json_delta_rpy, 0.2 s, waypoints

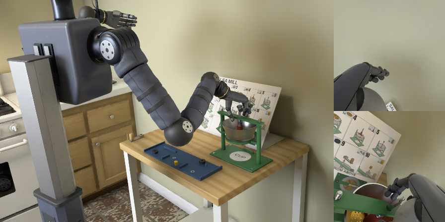R 521 -416 195, 14 -7 -99, 81 -56 16, 45, tips 15 17 124, 24 76 126, 6 78 125, -10 40 65, -21 39 59. L 516 115 610, 59 -79 -19, -77 -62 16, 96, tips 15 12 123, 21 -106 124, 4 -106 125, -13 -107 122, -28 -104 102. Base. Camera -670 -989 693, 74 59 -33, 60 -80 -8

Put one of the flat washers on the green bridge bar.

{"right": {"position": {"x": -0.1, "y": 0.0, "z": 0.0}, "thumb": {"thumb_x": 0.1, "thumb_y": 0.4, "thumb_z": 0.0}, "index": {"index_x": 0.3, "index_y": -0.4, "index_z": -0.3}, "middle": {"middle_x": -0.1, "middle_y": -0.7, "middle_z": 0.0}, "ring": {"ring_x": -0.1, "ring_y": 0.0, "ring_z": 0.3}, "little": {"little_x": 0.0, "little_y": 0.0, "little_z": 0.9}}, "left": {"position": {"x": -0.1, "y": 0.1, "z": 0.1}, "thumb": {"thumb_x": 0.0, "thumb_y": -0.1, "thumb_z": 0.0}}}
